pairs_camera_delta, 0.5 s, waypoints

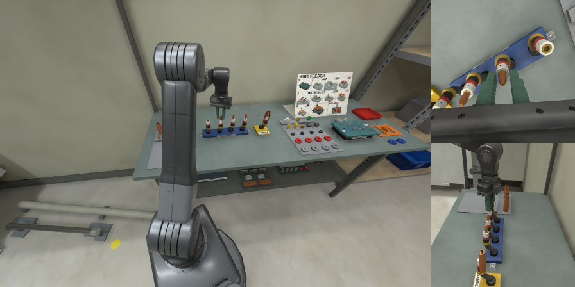R 29 -153 827, 0 71 71, -94 -24 24, 20. Base. Camera 620, 0 -71 -70

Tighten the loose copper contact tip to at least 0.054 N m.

position x=+0 y=+0 z=+0 rotation rx=-0.3 ry=+4.8 rz=+4.8 grip=-20 | base forward=+0 left=+0 turn_left=+0.0
